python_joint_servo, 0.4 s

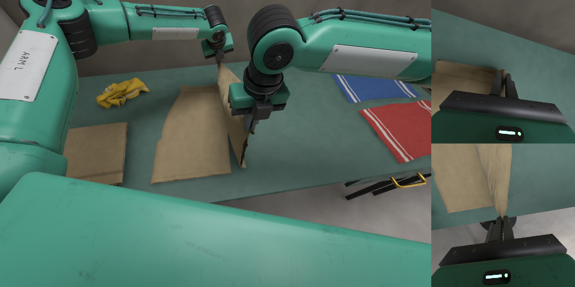R joints 95 23 -82 123 99 -96 82, 399 -24 1040, 1 1 -100, 32 -95 0, 4. L joints 98 22 -109 74 76 -57 82, 802 115 951, 51 -3 -86, 31 -93 21, 9. Torso joints 608. Base. Head 10 58. Camera 121 12 1385, 52 9 -85, 17 -98 0
right.servo_j([1.664, 0.406, -1.425, 2.151, 1.730, -1.673, 1.433])
right.gripper.move(0.004)
left.servo_j([1.707, 0.385, -1.904, 1.295, 1.318, -0.999, 1.423])
left.gripper.move(0.009)
torso.move(0.608)
base.move(0.000, 0.000, 0.000)
head.move(0.176, 1.012)

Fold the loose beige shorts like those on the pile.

right.servo_j([1.664, 0.490, -1.416, 2.207, 1.742, -1.677, 1.481])
right.gripper.move(0.000)
left.servo_j([1.690, 0.271, -1.884, 1.205, 1.349, -0.985, 1.364])
left.gripper.move(0.004)
base.move(0.000, 0.000, 0.069)
head.move(0.179, 1.011)
